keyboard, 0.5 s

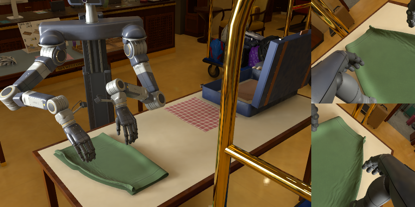R -313 774 1137, 6 100 6, 71 0 -70, 79, tips 15 0 124, 21 94 125, 4 94 126, -13 95 122, -28 96 107. L -165 773 1259, -7 100 -5, -54 0 84, 80, tips 15 1 124, 21 -94 125, 4 -94 125, -13 -94 122, -28 -96 107. Base. Camera 866, -1 43 90, 100 2 0

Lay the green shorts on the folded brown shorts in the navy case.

R> d2 f16 w2 x1 L> f16 x1
